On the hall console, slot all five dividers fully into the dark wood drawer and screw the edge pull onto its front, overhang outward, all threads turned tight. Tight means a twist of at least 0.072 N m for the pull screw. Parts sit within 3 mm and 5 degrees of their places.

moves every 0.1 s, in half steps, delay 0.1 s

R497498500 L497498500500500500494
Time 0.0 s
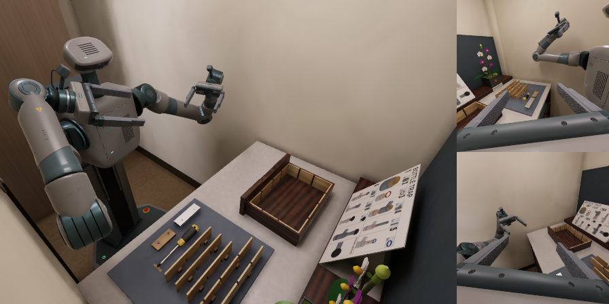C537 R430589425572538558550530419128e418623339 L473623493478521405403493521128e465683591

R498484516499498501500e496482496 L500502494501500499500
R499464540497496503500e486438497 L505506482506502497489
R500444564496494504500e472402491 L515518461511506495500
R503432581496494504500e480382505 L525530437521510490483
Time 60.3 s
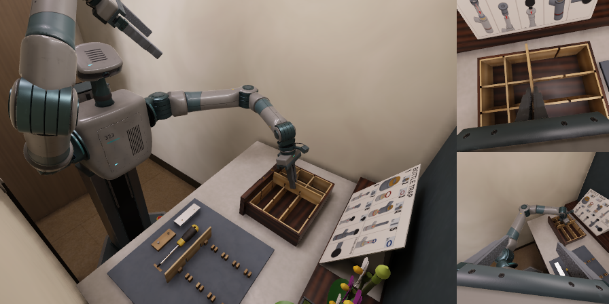C537 R446545446554572544541524412128e414554354 L580689438527594478437500423005e528623531

L496516499
L497530497501500501500
L496534496
L496524496
L496512499500500503500
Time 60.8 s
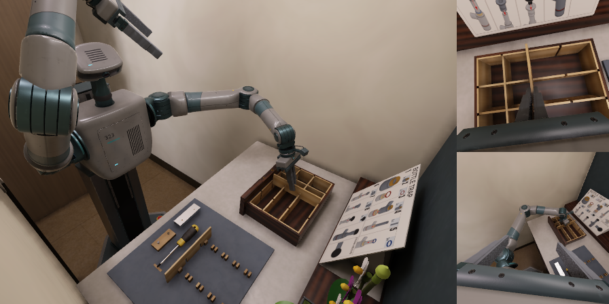C537 R446545446554572544541524412128e414554355 L580693438527594479437501423005e528625530

L497506500
L499502501
L499500501499500499500
hold
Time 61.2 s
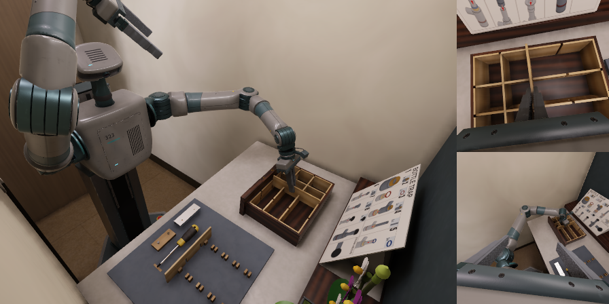C537 R446546446554572544541524412128e414554355 L580695438526594479437500423005e528626530

L496500499
L494500497499500499500
hold
L494504497e503500497
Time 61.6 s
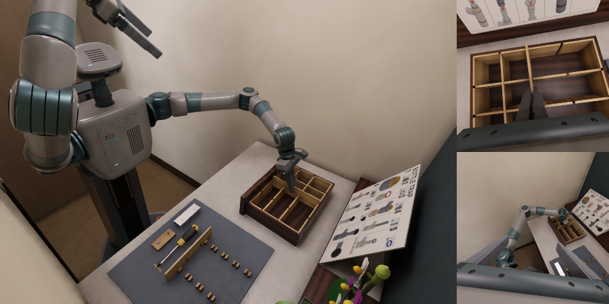C537 R446545446554572544541524412128e414554355 L580696438526594478437500423005e528626531

L496510499e503502497
L499518499e501504496
L499524499
L497524500
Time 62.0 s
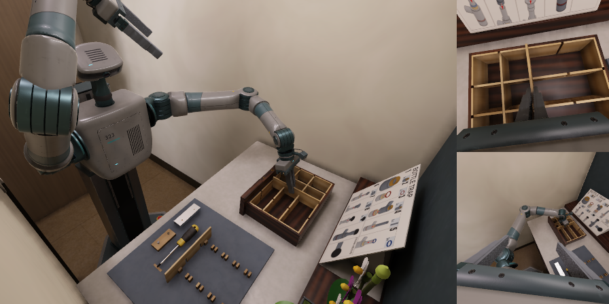C537 R446546446554572544541524412128e414554355 L580697438527594478437500423005e528626531

L497522500
L496518499
L496516499
hold
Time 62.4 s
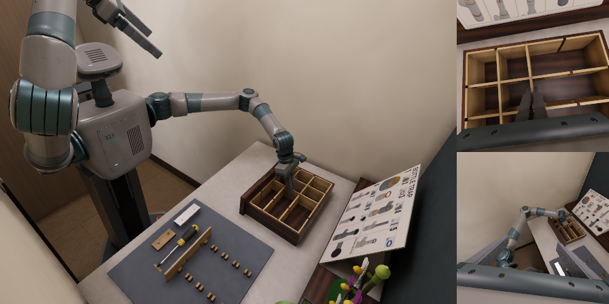C537 R446545446554572544541524412128e414554355 L580702438527594478437500423005e528628531

hold
hold
L496498499499500499517
hold
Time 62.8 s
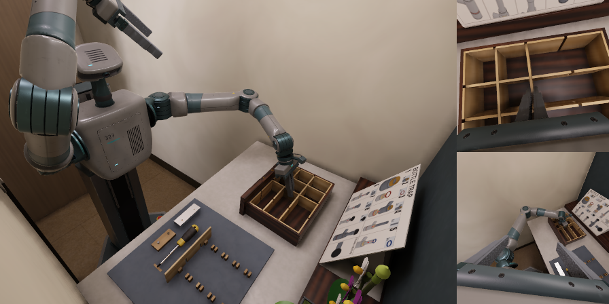C537 R446545446554572544541524412128e414554355 L580703438527594478437500423005e528628530

hold
hold
L499494501
L500482500
L499464499
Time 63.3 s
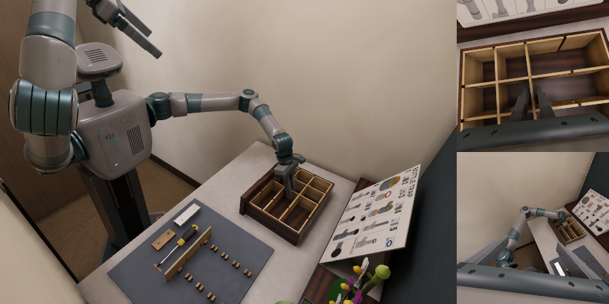C537 R446545446554572544541524412128e414554355 L580703438527594477437499423022e528628531

L499430499
L492400497501502499500
L472386483501510499500
L444390465503522500500
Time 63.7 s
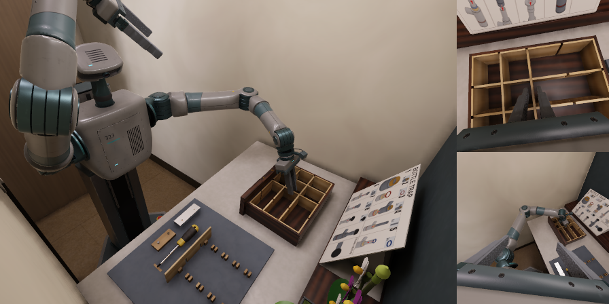C537 R446546446554572544541524412128e414554355 L580694438527593477436500423022e528625531

L409420438501536501500e505464473
L380454419501548501500e506476466
L363480407501556501500e508484459
L353494403501560501500
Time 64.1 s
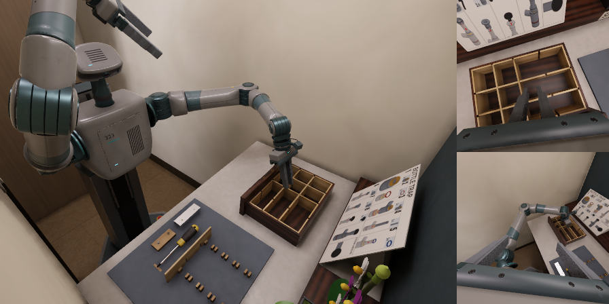C537 R446545446554572544541524412128e414554355 L569680430523594474425500434022e528619529

L352496402500560500500
L352498402500560500500
L352498402500560500500
L352498402501560501500e508500414
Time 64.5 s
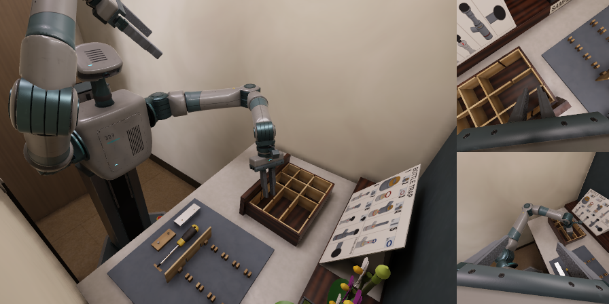C537 R446546446554572544541524412128e414554355 L545680414514594468407501463022e530618520

L350498403500562503500e504496401
L349498404500560503500
L350498406500560500500
L350498406500560500500
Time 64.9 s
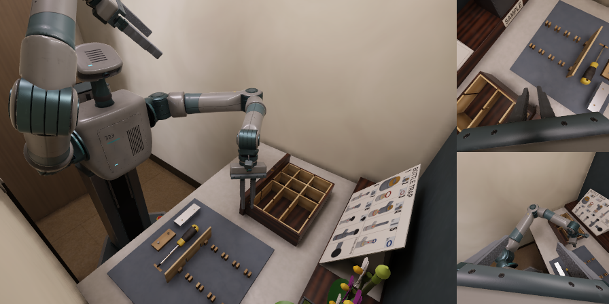C537 R446546446554572544541524412128e414554355 L522680398502594466400500496022e531617505

L350498406500560500500
L353500406500560500500
L354500407500560500500e472508368
L357504410500560500500e465506369
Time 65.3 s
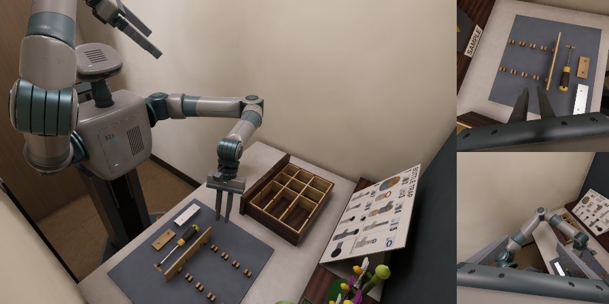C537 R446545446554572544541524412128e414554355 L498680383491594468404501529022e529618485

L377522425499550501500
L405544442499538501500
L441556465499522501500
L469552483500512500500
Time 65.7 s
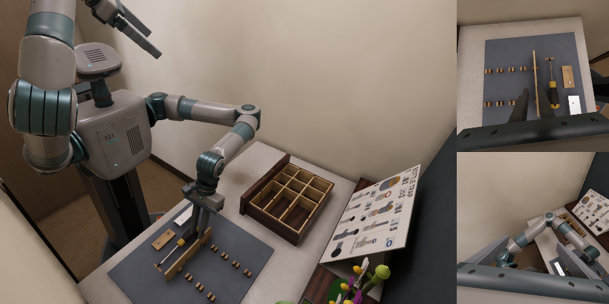C537 R446546446554572544541524412128e414554355 L478683369482594472417500556022e524620466

L487534496
hold
L499504501
hold
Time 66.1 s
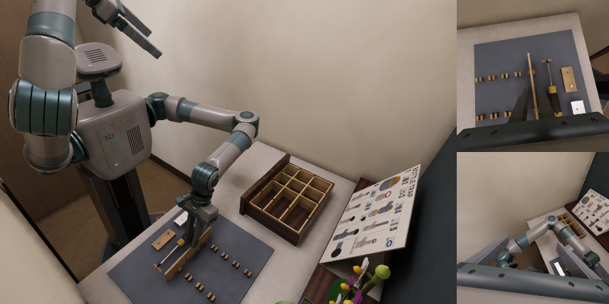C537 R446545446554572544541524412128e414554355 L474690367480594474420500560022e522624462

hold
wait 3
L500498503
hold
hold
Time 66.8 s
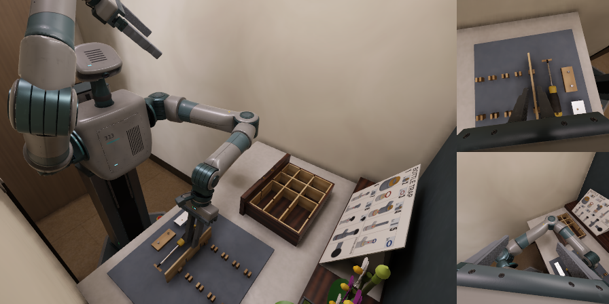C537 R446545446554572544541524412128e414554355 L474690367480594473420500560022e522625462

hold
hold
L497512503
L499526504
L499546504
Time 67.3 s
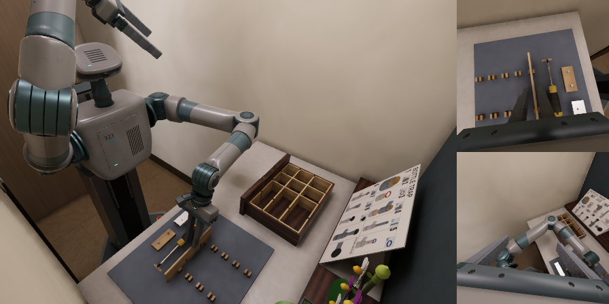C537 R446545446554572544541524412128e414554355 L474691367480594473420500560022e522625463

L499556501
L499556501
L499548501
L499530501
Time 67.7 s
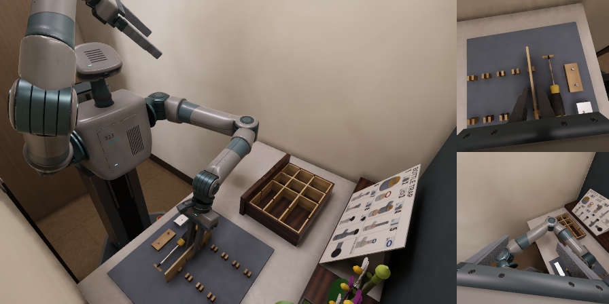C537 R446545446554572544541524412128e414554355 L475699368480594474420500560022e522630463

L499516501500500500478
hold
hold
hold
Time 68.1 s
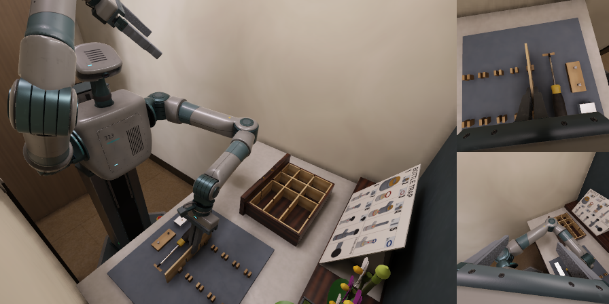C537 R446545446554572544541524412128e414554355 L475702368480594473420500560005e522632463

L499498501
L499486501
L499470501
L497438500
L499410501
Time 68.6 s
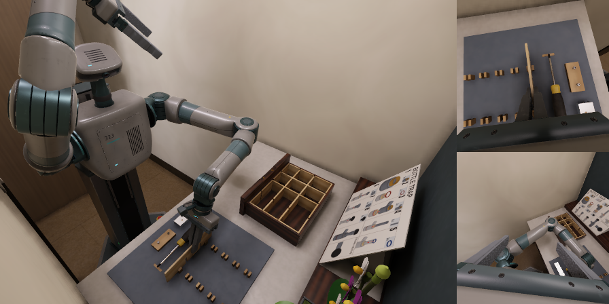C537 R446546446554572544541524412128e414554355 L475700368480594474420500560005e522632463

L500384503
L508374509500498500500e503426511
L531378520500488500500e508422531
L557394536500474500500e516432557
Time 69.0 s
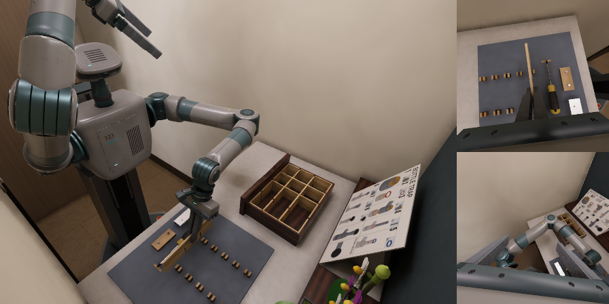C537 R446545446554572544541524412128e414554355 L475682368480594473420500559005e523622463

L593426555500454500500
L618454570499440501500
L636478583500432500500
L643492587500428500500
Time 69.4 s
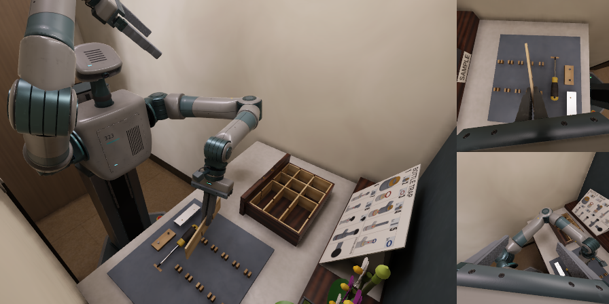C537 R446545446554572544541524412128e414554355 L490671377487594469407500537005e526613475

L646496587500428500500
L647498586500428500500e513494608
L647498586501428499500
L649498587501428499500
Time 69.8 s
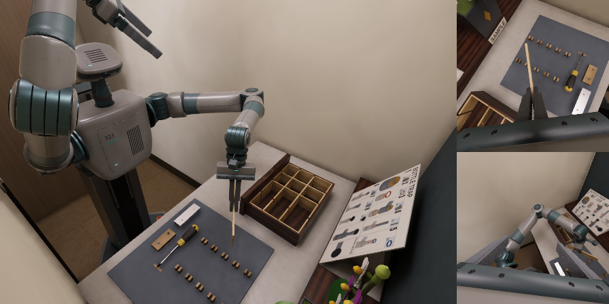C537 R446546446554572544541524412128e414554355 L514670391500594466400499498005e530612495

L649498587501428499500
L650496586503428500500
L649496584504428501500
L647498583506428500500e498496535
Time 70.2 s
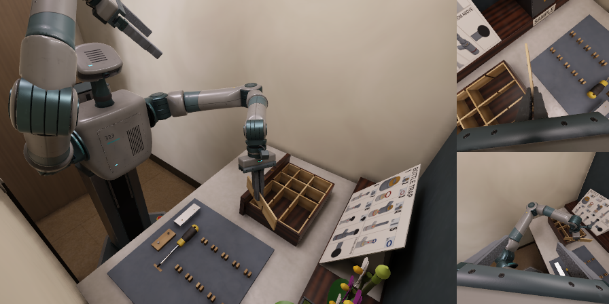C537 R446545446554572544541524412128e414554355 L539670405513594470409499459005e530612509

L635502576506432500500e498494521
L616508568506438500500e498498516
L580520548503458500500e501510504
L545528529e501514504
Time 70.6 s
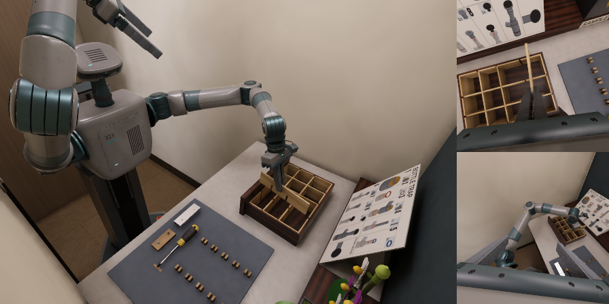C537 R446546446554572544541524412128e414554355 L560671417521595479430500428005e530611514

L517524512
hold
hold
hold
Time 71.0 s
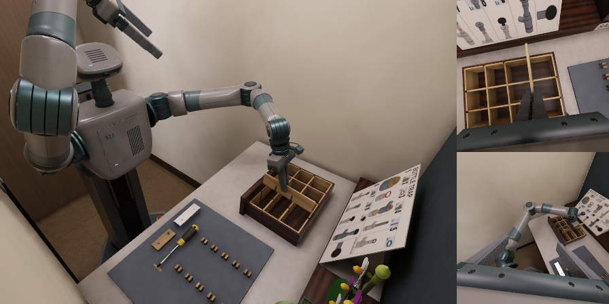C537 R446546446554572544541524412128e414554355 L565675419522595481435500424005e530613515

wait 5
L494496497
hold
hold
hold
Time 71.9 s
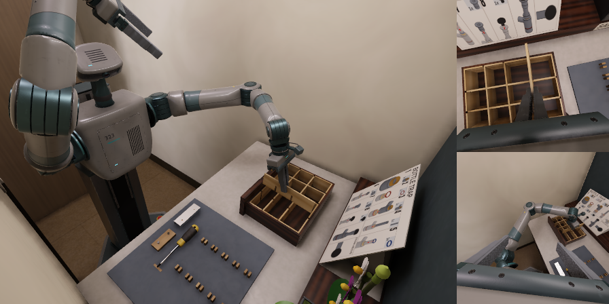C537 R446546446554572544541524412128e414554355 L564675419522595480435500424005e530613515

hold
L497506500
L497516500
L497532500
L496540499501498501500
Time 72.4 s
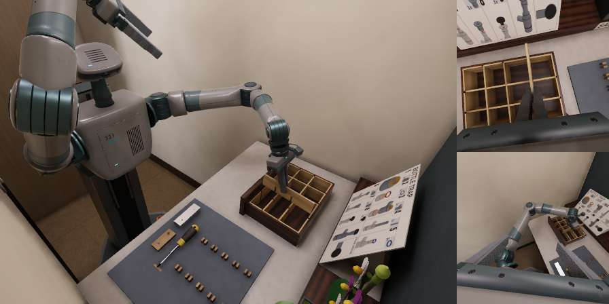C537 R446546446554572544541524412128e414554355 L564677419523595480435500424005e530613515

L496542499
L497534500
L499524499
L497514500
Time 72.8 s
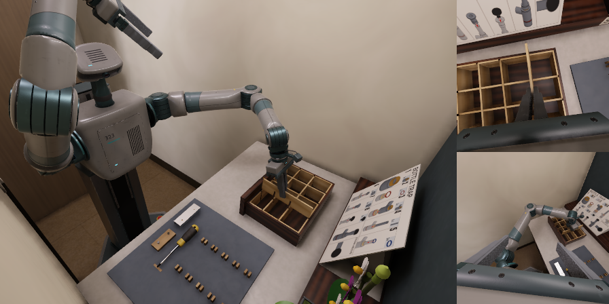C537 R446546446554572544541524412128e414554355 L564683419522596481435500424005e530616514

L499508501
L499502501500498500500
L500502503501496501500
L500502503
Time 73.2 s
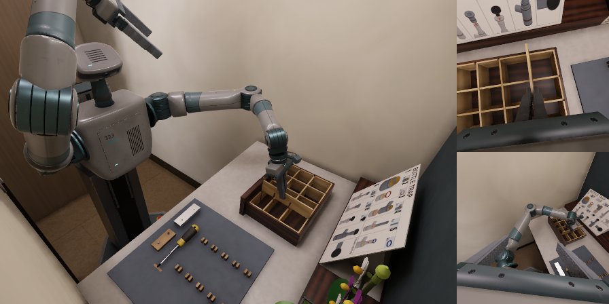C537 R446545446554572544541524412128e414554355 L564685419522595481435500424005e530618515

L500506500500498500500
L499506496
L499508496497502494500
L499508496
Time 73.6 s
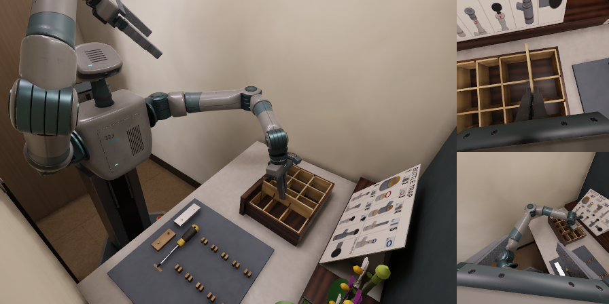C537 R446545446554572544541524412128e414554355 L564686419522596481436500423005e530618515

L500506494497500497500
L499504493497498497500
L497504491497496497500
hold
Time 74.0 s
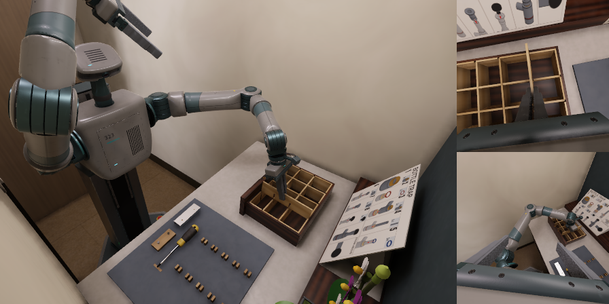C537 R446545446554572544541524412128e414554355 L564687419524595481436500423005e530619515

L497506494
L499508496497502497500
L497510497
L497510500496502496500
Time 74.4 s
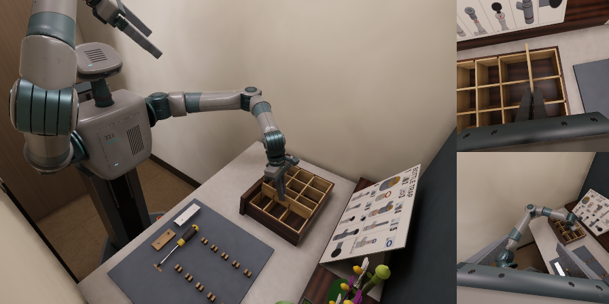C537 R446546446554572544541524412128e414554355 L564688419525595480437501422005e530619515

hold
hold
hold
hold
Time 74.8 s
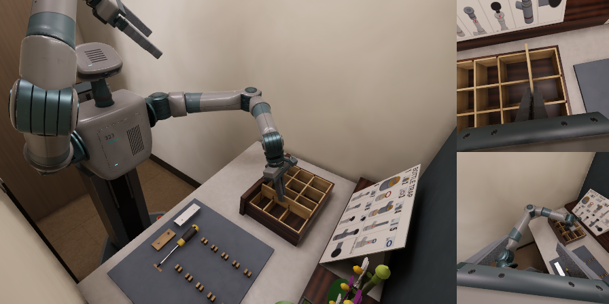C537 R446546446554572544541524412128e414554355 L564689419526594479437500423005e530620517

L497516497500500500500
L496530496501500501500
L496536496
L496526496500500503500
L497514497
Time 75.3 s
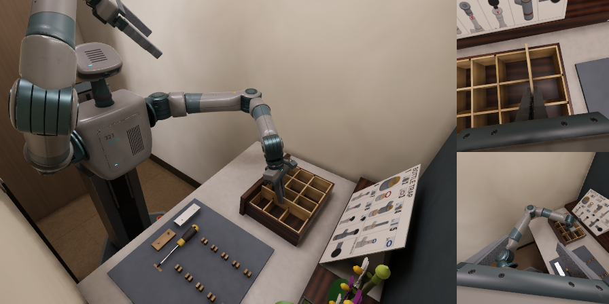C537 R446545446554572544541524412128e414554355 L564693419526594480437501423005e531622516

L499506499
L500502500
hold
hold
